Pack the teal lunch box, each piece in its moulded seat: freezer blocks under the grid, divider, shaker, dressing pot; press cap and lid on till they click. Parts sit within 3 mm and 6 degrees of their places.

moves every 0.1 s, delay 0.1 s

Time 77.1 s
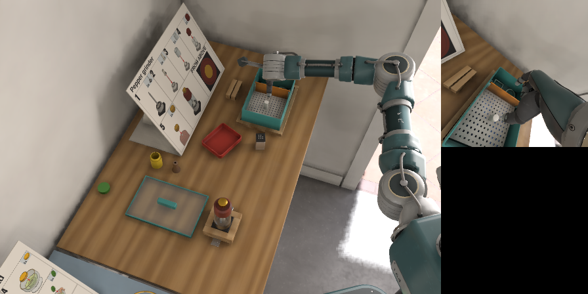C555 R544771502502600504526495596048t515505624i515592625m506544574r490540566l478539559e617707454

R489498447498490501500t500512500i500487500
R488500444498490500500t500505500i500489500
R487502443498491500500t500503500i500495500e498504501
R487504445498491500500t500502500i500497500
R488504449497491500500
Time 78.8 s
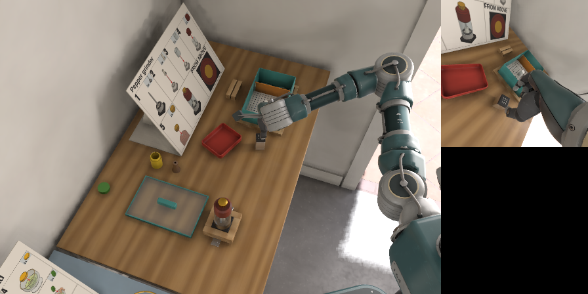C555 R535775460500600500500500600028t515517624i515576625m506544574r490540566l479539560e614708454

R498521497
R499520498t500503500i500498500
R500517499t500505500i500496500
R500513499
R501508499i500498500
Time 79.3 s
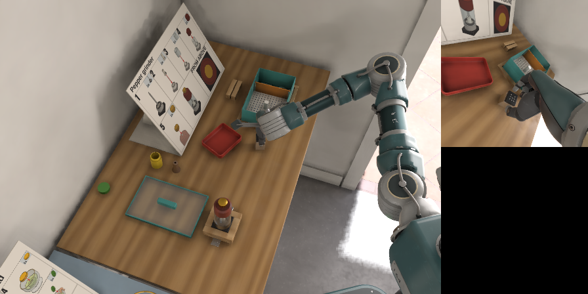C555 R534784460500600500500500600022t515521624i515573625m506544574r490540566l479539560e611708455

Rt501509499i501491499m500500498r500500498l500500498
Rt500501500i500499500m500500499r499500500l500500499
R500499499t500507499i500493499m500500498r500500499l500500499
Rt501513497i501488497m500500497r500500497l500501498
Rt501522494i502479494
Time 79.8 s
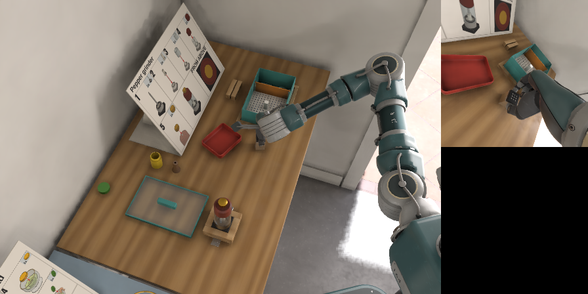C555 R534785460500600500500500600014t516527624i516568625m506544572r490540564l479539558e610708455

Rm500500497r500500497l501501497
Rt502521494i503480494m500500497r500500497
Ri503480494m500500497l501501498
Rm500500497r500500497l500500498
Rm500500497l500500498
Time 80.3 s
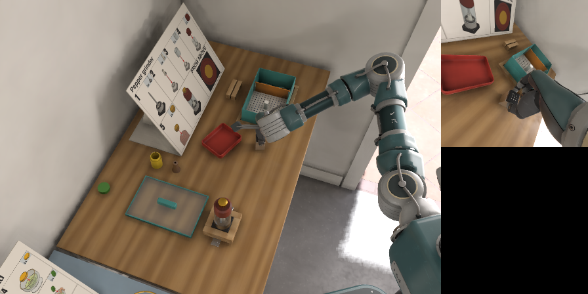C555 R534785460500600500500500600013t515528624i515567625m506544567r490540560l479541554e610708455

Rm500500497r500501497l500500498
R501497499
R501488500m500501498l500501498e506503500
R500476501500498500500r500501499
R499463505501493499500
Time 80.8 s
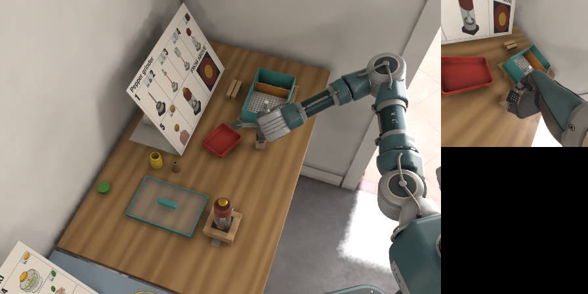C555 R534780460500600500499500600013t516528624i515567625m506545563r490541557l478541551e612709455

R499454511503487498500
R498449520504480497500t501520493r499501499
R498449528506474497500
R501460538507471497500e531496493
R506475546508470497500
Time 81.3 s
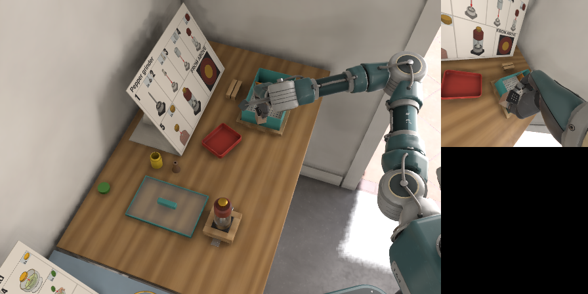C555 R533757472503600508463494593013t515528624i515567625m506545563r490542556l478542551e625705452

R511492553508470498500
R514504557508471500500
R516510558508472501500
R516513557508473501500e514506495
R514512551507476502500e505509499
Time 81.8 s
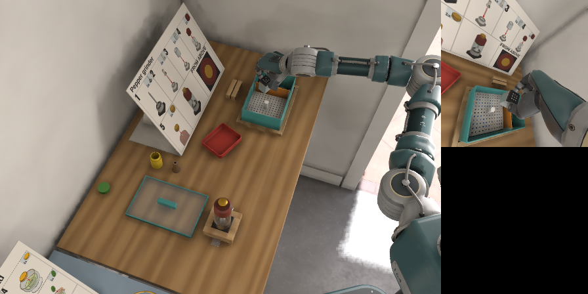C555 R540758501498598521423485562013t515528624i515567625m506545563r490542556l478542551e637705448

R512510545506479502500e500510501
R510508538505482502500e496515503
R509506531505486502500
R505504520503491502500
R502502508502495501500
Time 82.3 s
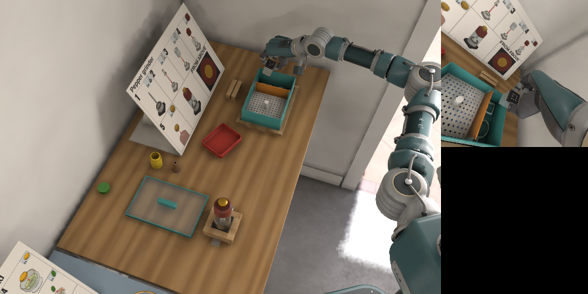C555 R544762520488596526410478537013t515528624i515567625m506545563r490542556l478542551e637713449

hold
hold
hold
hold
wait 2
R499505496
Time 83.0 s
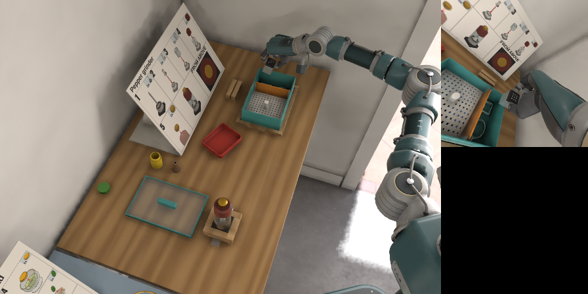C555 R544762521487596527409478535013t515528624i515567625m506545563r490542556l478542551e637714449

R498511494501499499500
R498519495501498499500t501520494i504479493
R499524497
R500528498
R500528498
